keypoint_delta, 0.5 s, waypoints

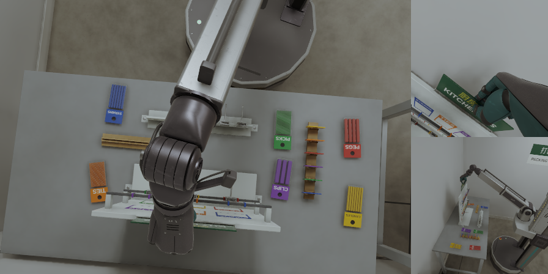R -39 783 -92, 1 100 -1, -8 0 -100, 0, tips 15 40 121, 23 53 121, 6 53 122, -8 28 65, -16 31 57. Base. Camera 2066, 0 99 10, 100 0 0

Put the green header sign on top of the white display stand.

R501513499499501502499501502t501513495i499494498m499493496r500500497l500500502 B500500500
